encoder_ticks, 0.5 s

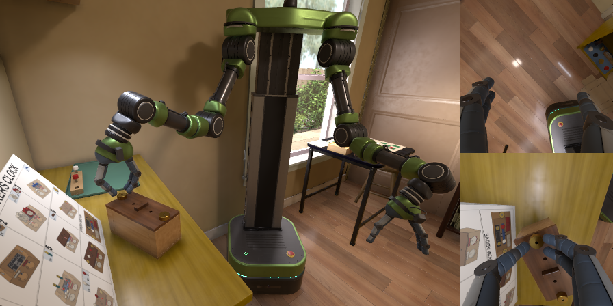R joints 31 33 81 -11 -75 -164, 613 -564 944, 0 0 -100, -67 74 0, 20, tips 0 -19 145, 12 18 147, -12 18 146. L joints 16 22 68 41 -100 58, 613 282 767, 22 -6 -97, -25 -97 0, 126, tips 0 75 145, 12 -74 147, -12 -74 147. Torso joints 615. Base. Camera 1159 -273 1258, -94 2 -34, 1 100 3
2402,2421,2974,1925,1191,177,20,0,-19,145,12,18,147,-12,18,146,2230,2298,2820,2513,914,2710,126,0,75,145,12,-74,147,-12,-74,147,615,0,0,2048

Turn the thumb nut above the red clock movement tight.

2401,2418,2964,1916,1201,192,10,0,-12,144,12,13,146,-12,13,146,2230,2298,2820,2513,914,2710,126,0,75,145,12,-74,147,-12,-74,147,615,0,0,2048
